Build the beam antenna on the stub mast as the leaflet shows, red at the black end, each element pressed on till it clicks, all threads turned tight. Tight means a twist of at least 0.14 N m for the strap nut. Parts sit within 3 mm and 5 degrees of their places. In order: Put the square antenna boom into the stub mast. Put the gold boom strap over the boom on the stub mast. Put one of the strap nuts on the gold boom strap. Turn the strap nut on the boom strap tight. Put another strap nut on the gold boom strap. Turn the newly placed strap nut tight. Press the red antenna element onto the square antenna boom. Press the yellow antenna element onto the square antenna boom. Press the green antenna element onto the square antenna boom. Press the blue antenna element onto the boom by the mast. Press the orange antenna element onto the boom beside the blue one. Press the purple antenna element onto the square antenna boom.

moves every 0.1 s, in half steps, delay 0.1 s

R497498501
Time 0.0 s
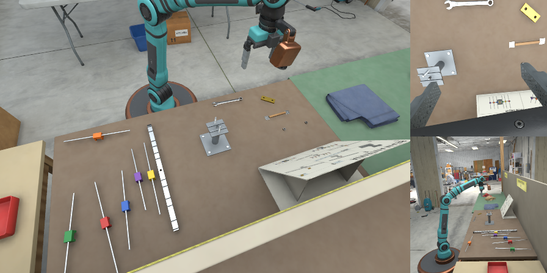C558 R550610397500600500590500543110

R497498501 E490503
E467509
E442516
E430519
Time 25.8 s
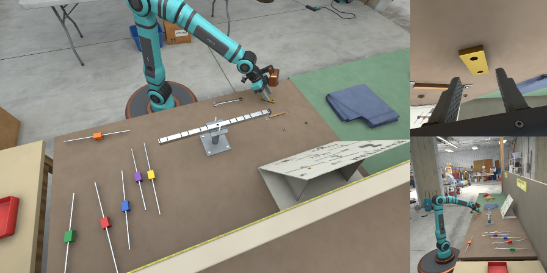C558 R592688430564572474538500593046

hold
R503508501
R506518500
R508524499
R508522499
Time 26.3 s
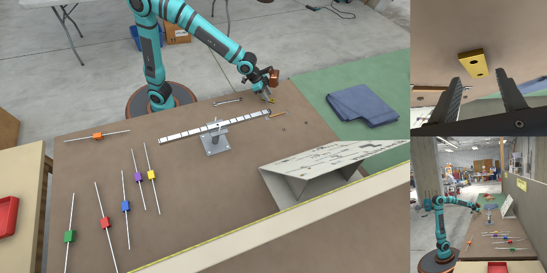C558 R593691430564572474538500593046

R504514500
hold
hold
R498498501
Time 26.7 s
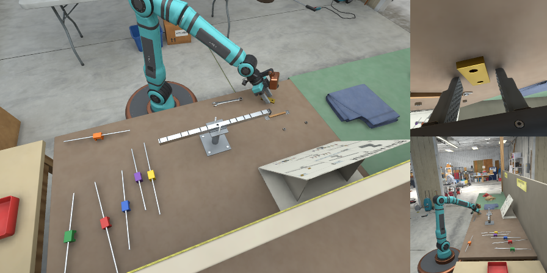C558 R594693429564572474538500593046

R498498501500500500460
R498498501500500500460
R498498501500500500460
R498496501500500500490
R498486501500500500490
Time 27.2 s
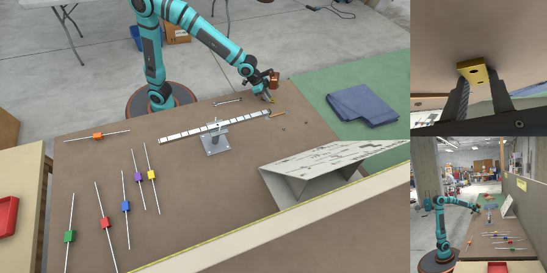C558 R594693429564572474538500593027

R498464501500500500490
R496444502
R496430502
R498436501
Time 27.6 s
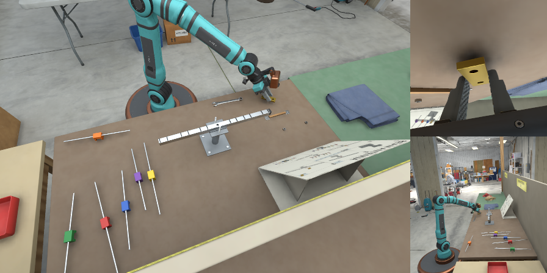C558 R594688429564572474538500593027

R498458501
R498476501
hold
hold
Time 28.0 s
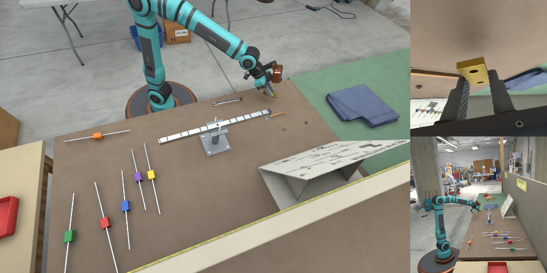C558 R594682429564572474538500593027

hold
hold
R480478482500504500500
R460458465500512500500
R432440442500520500500
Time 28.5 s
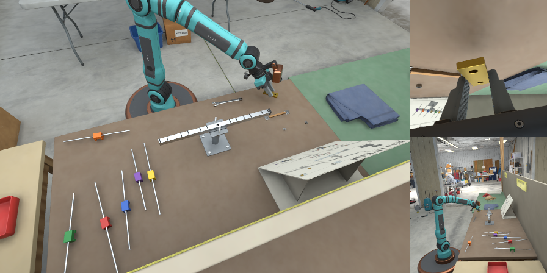C558 R593681428564572473539500592027

R413434426500528500500
R402432413500534500500
R396432407498536501500
R394434404498536501500
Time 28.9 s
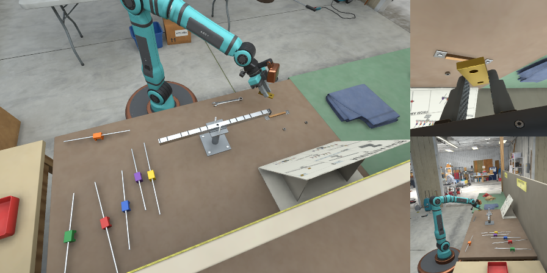C558 R580671417559572465552499586027

R393434402497538499500
R392436403499538498500
R390436405499538498500
R390436404498538501500
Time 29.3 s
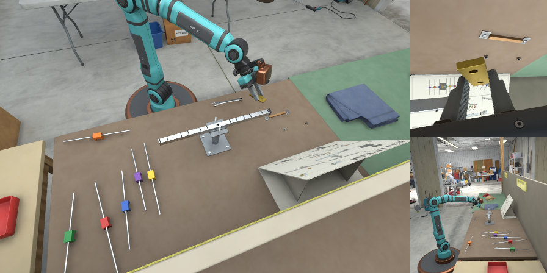C558 R564661402552572454567499574027

R389436404499538501500
R390436404499538501500
R390436404499538502500
R389438405497536500500
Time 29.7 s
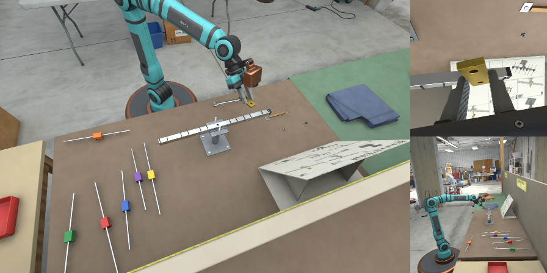C558 R547652386541572444581500559027

R389440404497536501500
R386450403498538499500
R388460405500536500500
R400490414500528500500
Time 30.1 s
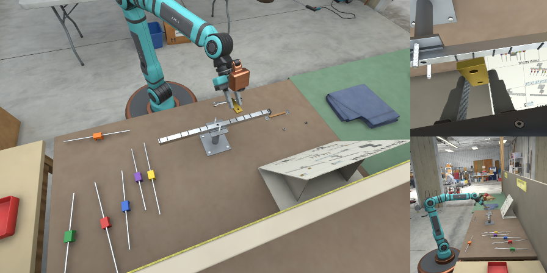C558 R532644373531572438589500545027

R416516428499518502500
R443538454
R467544475
R486534491
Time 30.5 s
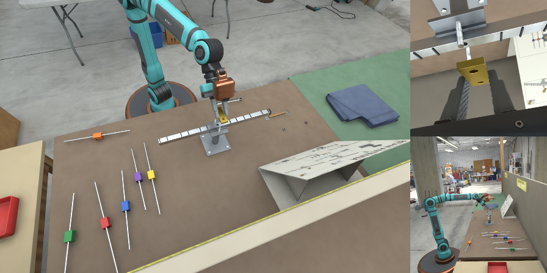C558 R517646361523572434594500533027

hold
hold
hold
hold
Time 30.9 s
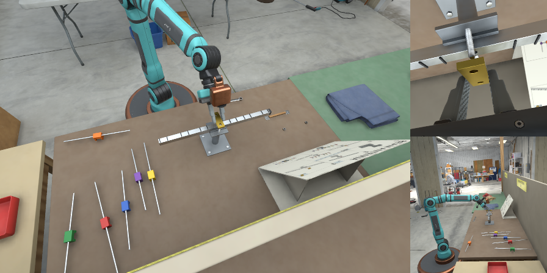C558 R517649360523572434594500533027

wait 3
R499498502
hold
hold
R499500502
R501504503
R501508503
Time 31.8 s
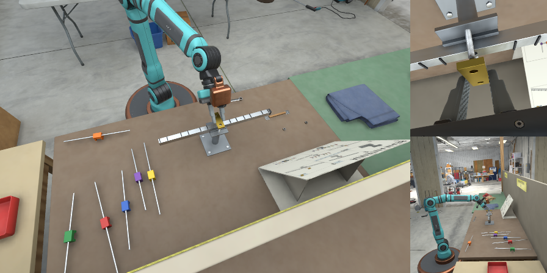C558 R517650360523572434594500533027

R499510504
R499510504
R499510502
R499510502
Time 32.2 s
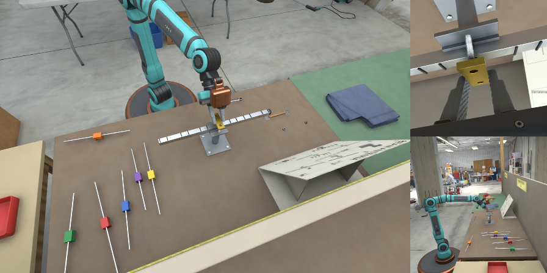C558 R517652360523572434594500533027

R499510502
R499510502
R499510502499500497500
R499512502
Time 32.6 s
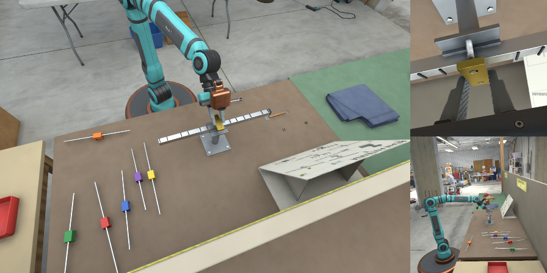C558 R517654360523572434594500533027

R499512502
R499510502500500500500
R499510502
R499508502
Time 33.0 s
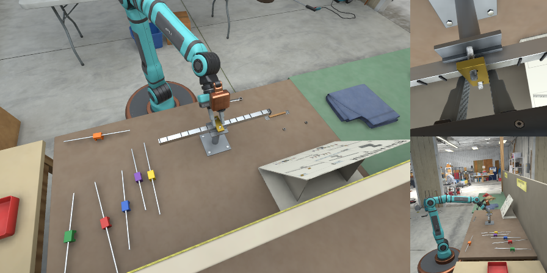C558 R517656360523571434595500533027

hold
hold
R499498502
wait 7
R499496502500500500513
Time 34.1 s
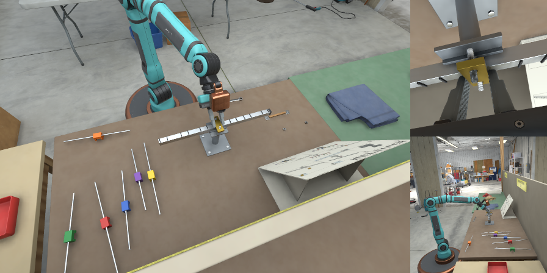C558 R517656360523572434595500533027

R499498502
hold
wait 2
R497490501
R497480501500500500490
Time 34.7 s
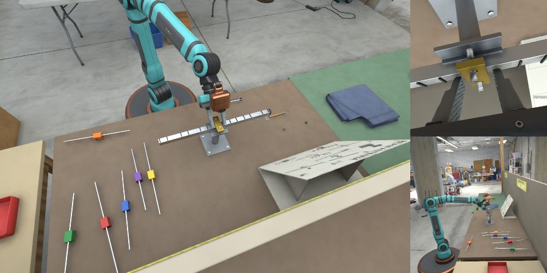C558 R517656360523572434595500533040

R504464501
R515448505504502501500
R542444512509504503500
R578452520518508504500
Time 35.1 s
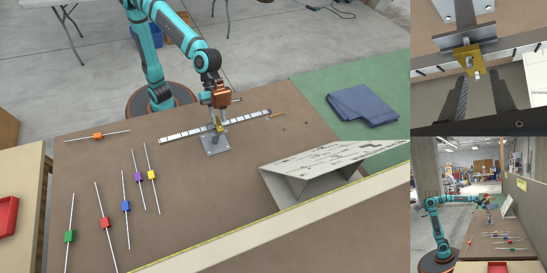C558 R519650360522573435595500532030

R607468525523510506500
R625484530527510509500
R632498532529510509500
R636506533529510508500
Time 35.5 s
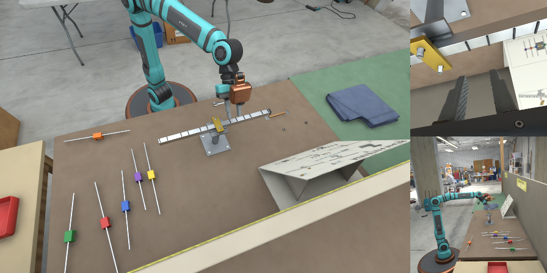C558 R534646364516580443596500527030

R638512534529510506500
R638514534530510506500
R637516536530510505500
R636514533530510505500
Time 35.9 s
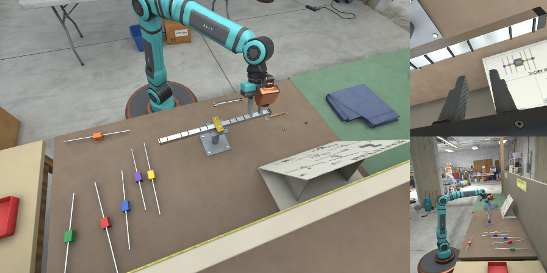C558 R559649369509590457598500521030

R636518533528510504500
R634522533528512504500
R632534534530512505500
R626548533530510505500
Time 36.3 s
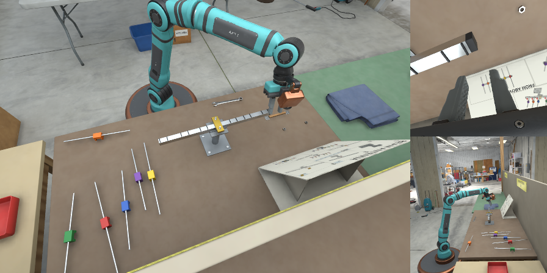C558 R578652374505595469599500516030

R617566531530510504500
R603586528530510502500
R584602524530510502500
R564618521530510501500
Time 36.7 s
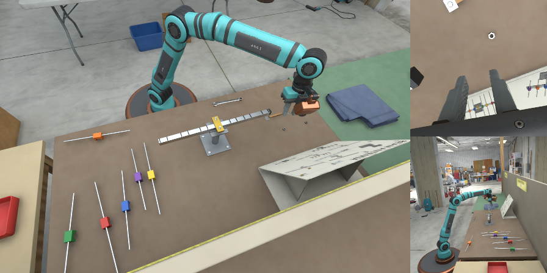C558 R596663378501599485600500510030

R543620516526510500500
R523614510520508500500
R510598507
R502576504
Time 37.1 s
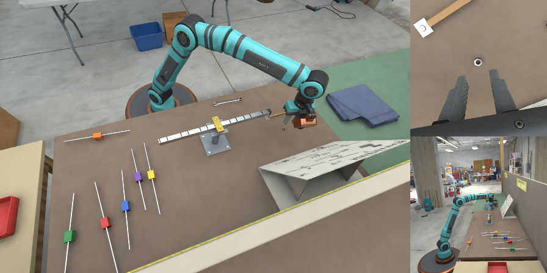C558 R604683381500600499600500505030

R500552502
R498528502
hold
hold
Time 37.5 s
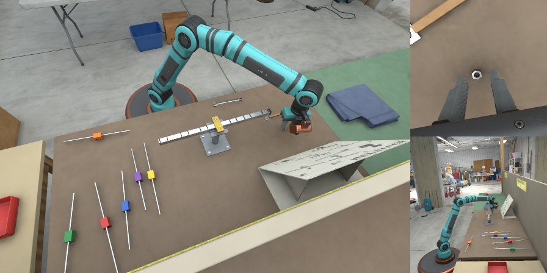C558 R604690381500600500600500505030

hold
hold
hold
hold
R496496500
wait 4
R498506502500502500500
R496514502
R496520502500504500500
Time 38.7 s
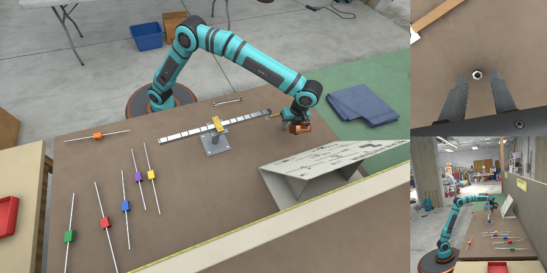C558 R604691381500600500600500504030

R496518502
R496512500
hold
hold
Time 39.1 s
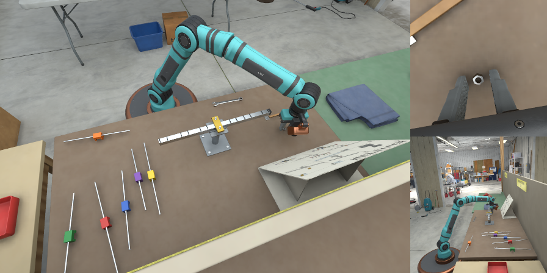C558 R604694381500600500600500503030

hold
R498496502500500500470
hold
hold
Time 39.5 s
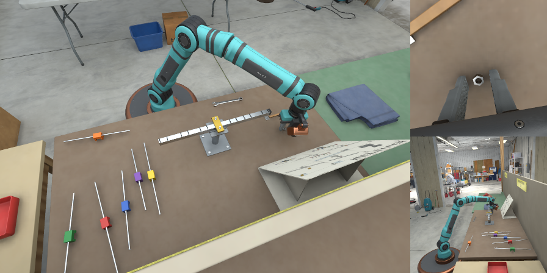C558 R603694381500600500600500503027

hold
R498486500
R498464500
R498444500
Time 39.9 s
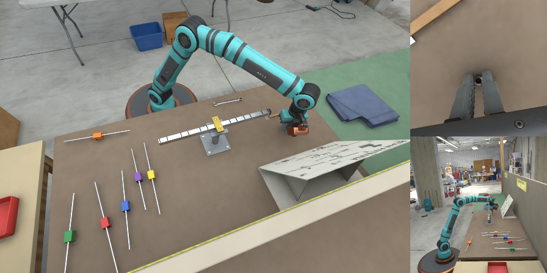C558 R604694381500600500600500503012

R498430502
R496438502
R498458502
hold
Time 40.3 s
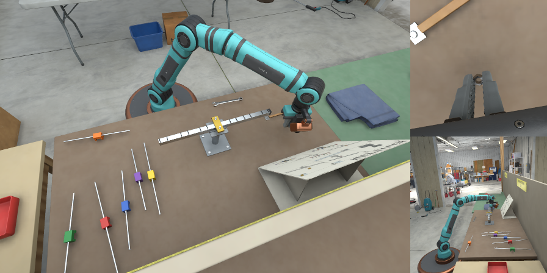C558 R603684381500600500600500503012

hold
hold
hold
R498472500500492500500
R496448500500482500500
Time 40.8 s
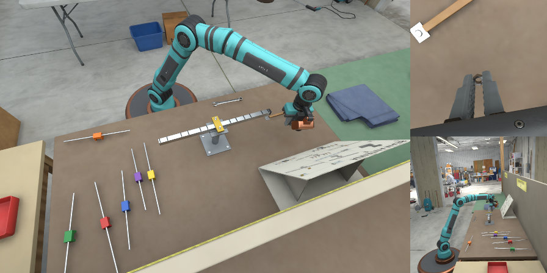C558 R604683381500600500600500503012

R494424500500468500500
R488414499500458500500
R482408498500452500500
R472408497500448500500
